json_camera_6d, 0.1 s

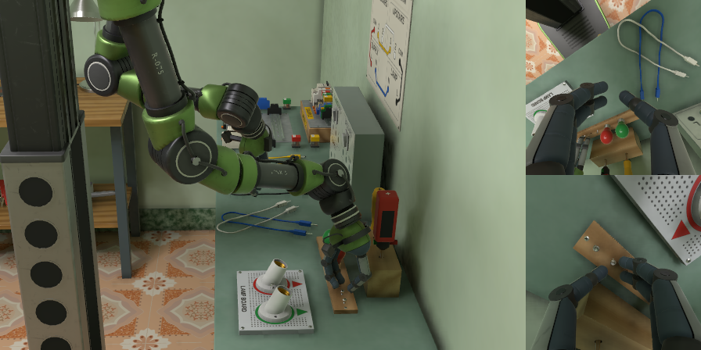R 176 232 1573, -4 89 44, -78 -31 55, 16, tips 0 -17 145, 12 16 146, -12 16 147. L -20 28 1725, -2 91 42, 53 -35 77, 16, tips 0 17 145, 12 -16 147, -12 -16 147. Base. Camera 906, 1 -91 -42
{"right": {"position": [0.176, 0.232, 1.573], "rotation": [-0.626, 0.322, -0.710, -0.779, -0.310, 0.546], "gripper": 0.016, "thumb": [0.000, -0.017, 0.145], "index": [0.012, 0.016, 0.146], "middle": [-0.012, 0.016, 0.147]}, "left": {"position": [-0.020, 0.028, 1.725], "rotation": [-0.849, -0.237, 0.473, 0.529, -0.353, 0.772], "gripper": 0.016, "thumb": [0.000, 0.017, 0.145], "index": [0.012, -0.016, 0.147], "middle": [-0.012, -0.016, 0.147]}, "base": [0.000, 0.000, 0.000]}

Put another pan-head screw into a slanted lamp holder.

{"right": {"position": [0.175, 0.240, 1.576], "rotation": [-0.626, 0.321, -0.711, -0.779, -0.310, 0.545], "gripper": 0.016, "thumb": [0.000, -0.018, 0.145], "index": [0.012, 0.016, 0.147], "middle": [-0.012, 0.016, 0.147]}, "left": {"position": [-0.020, 0.028, 1.725], "rotation": [-0.849, -0.237, 0.473, 0.529, -0.353, 0.772], "gripper": 0.016, "thumb": [0.000, 0.017, 0.145], "index": [0.012, -0.016, 0.147], "middle": [-0.012, -0.016, 0.147]}, "base": [0.000, 0.000, 0.000]}
